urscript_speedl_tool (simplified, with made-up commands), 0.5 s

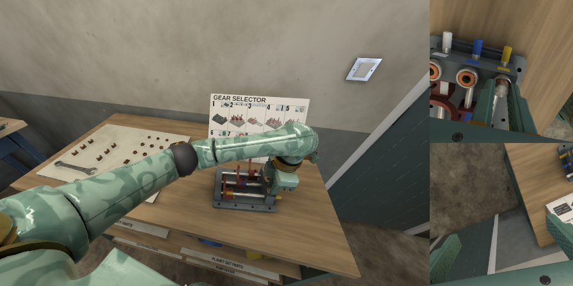R 509 44 210, 0 100 0, -93 0 36, 110. L 192 427 259, 0 100 0, -8 0 -100, 17. Base. Camera 525, 0 66 75, 100 0 0

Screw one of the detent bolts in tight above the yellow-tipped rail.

right: speedl(in_tool([0.000, 0.000, 0.000, 0.00, 0.00, 0.00]), a=5)
right: rq_move(0)
left: speedl(in_tool([-0.001, -0.001, 0.001, 0.00, 0.00, 0.00]), a=5)
left: rq_move(187)
set_base([0.000, 0.000, 0.000])
